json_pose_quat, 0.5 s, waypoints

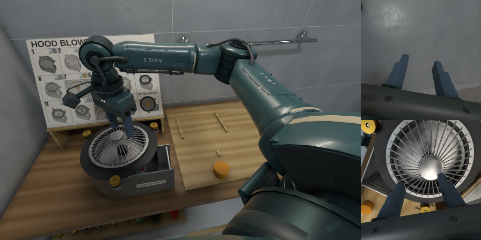R 467 -143 997, -1 0 -100, 96 29 0, 55. L -144 375 396, -42 -10 -90, -75 59 29, 41. Base. Head -40 40. Camera 95 -54 1315, 59 -49 -64, -64 -77 0
{"right": {"position": [0.467, -0.143, 0.997], "rotation": [0.002, -0.598, -0.802, 0.001], "gripper": 0.055}, "left": {"position": [-0.144, 0.375, 0.396], "rotation": [0.216, 0.447, -0.867, -0.056], "gripper": 0.041}, "base": [0.000, 0.000, 0.000], "head": [-0.690, 0.697]}

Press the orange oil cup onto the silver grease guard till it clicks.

{"right": {"position": [0.371, -0.243, 0.973], "rotation": [0.001, -0.598, -0.802, -0.001], "gripper": 0.063}}
